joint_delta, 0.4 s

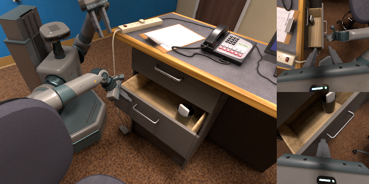R joints -27 127 50 128 103 -55 71, 538 -224 156, 51 25 -82, 5 -96 -27, 0. L joints 149 -2 -71 58 121 -111 51, 399 -117 502, 35 -18 -92, -45 -89 0, 50. Torso joints 179. Camera 646 -923 908, -6 72 -69, 99 12 5

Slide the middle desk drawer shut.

R370608573382544593358500 L500501501501501500501500
